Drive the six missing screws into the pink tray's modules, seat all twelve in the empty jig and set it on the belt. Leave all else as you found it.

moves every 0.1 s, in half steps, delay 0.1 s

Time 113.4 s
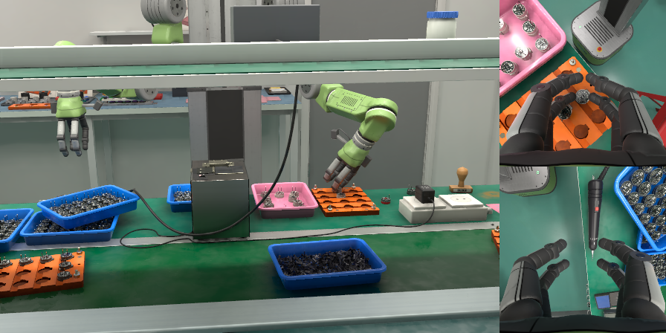C516 R375593624501600500501500400047t518469646i518531646m482531646r482469646e410556687 L559622629457584532559499581003t518511645i518493644m482482647r482518647e552555677

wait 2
L500498504
Lt500502501i500497501m500506498r500494498
Lt500507501i500491502m500500499r500499499
Lt500509502i500487503m500497500r500503500
Lt500508501i500488502m500497500r500503500
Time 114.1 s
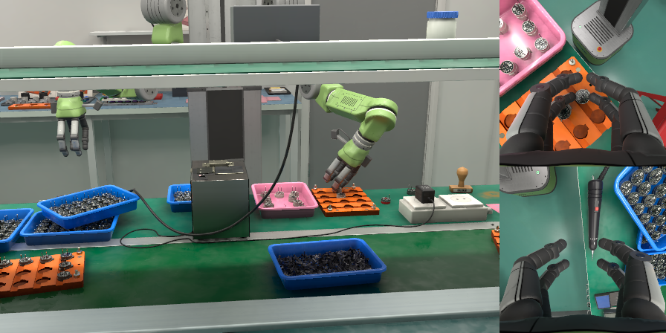C516 R375593624501600500501500400047t518469646i518531646m482531646r482469646e410556687 L559622629457585532559499581008t518514645i518490644m482481647r482519647e552555677

Lr500503500
hold
Lr500501500
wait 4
L501494502
L501478502
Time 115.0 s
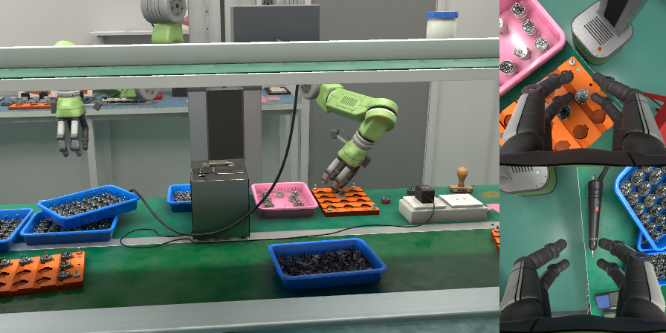C516 R375593624501600500501500400047t518469646i518531646m482531646r482469646e410556687 L559622629457584532559499581027t518521646i518478646m482479647r482522647e552555677

L499464503500502500500
L494462500499510498500
L488466498499518498500
L481478495497532499500
L471492493497548497500
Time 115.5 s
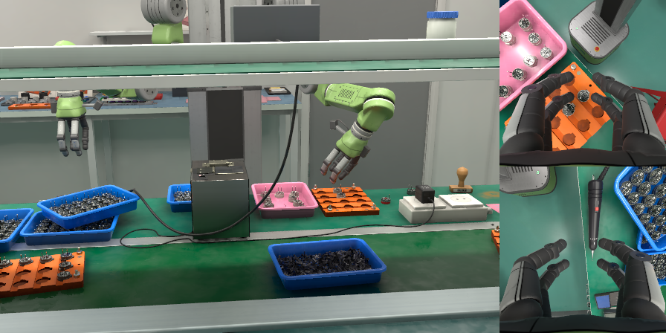C516 R375593625501600500501500400047t518469646i518531646m482531646r482469646e410556687 L558614629460585534564499577027t518522646i518478646m482479647r482522647e550550677

L462498488493566494500
L454500484491580495500
L448500480490590496500
L446498479486596497500
L446500479487600501500
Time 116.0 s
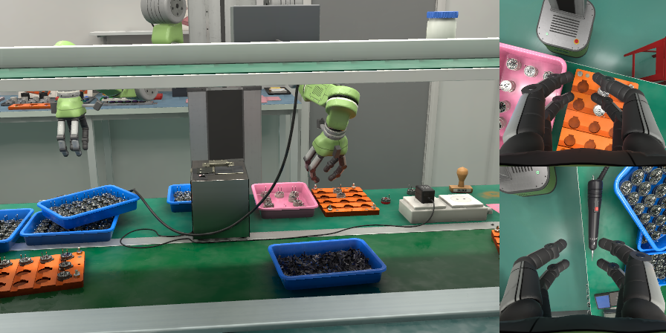C516 R374593624501600500501500400047t518469646i518531646m482531646r482469646e410556687 L548614625491589545598499521027t518522646i518478646m482479647r482522647e538546672

L447500477488600503500
L450500473487600505500
L449500472489600509500
L448500470491600510500
L450502469492600512500
